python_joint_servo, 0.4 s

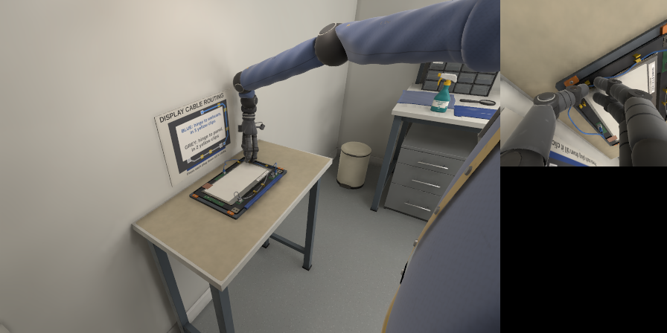R joints 84 27 -119 38 -68 36 -50, 953 -421 854, -12 23 -96, -90 38 21, 7, tips 0 -2 175, 15 27 178, -15 28 178. Torso joints 829. Base. Camera 164 330 1468, 61 -59 -52, -72 -70 -5
arm.servo_j([1.465, 0.477, -2.085, 0.671, -1.179, 0.623, -0.875])
arm.gripper.move(0.007)
arm.move_thumb(0.000, -0.002, 0.175)
arm.move_index(0.015, 0.027, 0.178)
arm.move_middle(-0.015, 0.028, 0.178)
torso.move(0.829)
base.move(0.000, 0.000, 0.000)

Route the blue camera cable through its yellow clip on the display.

arm.servo_j([1.461, 0.475, -2.085, 0.667, -1.178, 0.626, -0.875])
arm.gripper.move(0.022)
arm.move_thumb(0.000, -0.018, 0.173)
arm.move_middle(-0.015, 0.029, 0.178)
